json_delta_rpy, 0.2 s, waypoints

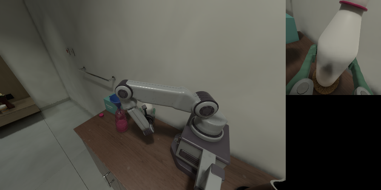R 342 -54 112, 56 -79 -24, -81 -58 -1, 87. Camera 53 388 569, 51 -69 -52, -80 -59 0

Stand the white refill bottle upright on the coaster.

{"arm": {"position": {"x": 0.4, "y": -0.8, "z": -2.0}, "rotation": {"roll": 0.1, "pitch": 0.0, "yaw": 0.0}, "grip": 0.98}}
